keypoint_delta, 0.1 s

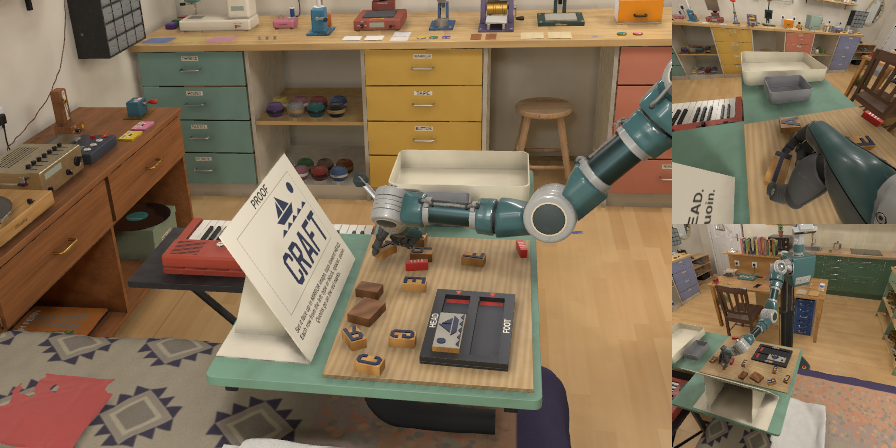R 64 847 1655, -36 87 35, 72 2 70, 29, tips 15 15 125, 14 75 125, 6 44 63, -9 41 57, -21 41 52. Base. Camera 1762, -3 43 90, 100 6 0

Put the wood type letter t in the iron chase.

R517485481502501492473501478t501522496i503479495m500501499r499501499l500500500 B500500500
